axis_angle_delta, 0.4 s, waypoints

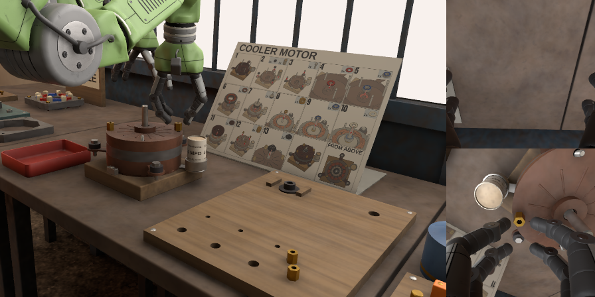R 433 24 114, 8 15 -99, -86 51 0, 22, tips 18 -19 147, 18 19 146, -18 19 146, -18 -19 147. L 483 328 125, 0 0 -100, -31 95 0, 126, tips 19 86 139, 18 -86 139, -18 -86 139, -18 87 139. Base. Camera 40 -710 307, 54 78 -30, 83 -55 6

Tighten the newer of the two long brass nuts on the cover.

right position: -1.5 0.0 0.0; rotation: 0.01 0.00 1.00 54.5; gripper: 2.2; thumb: 0.0 0.0 0.0; index: 0.0 0.0 0.0; middle: 0.0 0.0 0.0; ring: 0.0 0.0 0.0
left thumb: 0.0 0.1 0.0; index: 0.0 -0.1 0.0; middle: 0.0 0.1 0.0; ring: 0.0 -0.1 0.0
base: 0.0 0.0 0.0
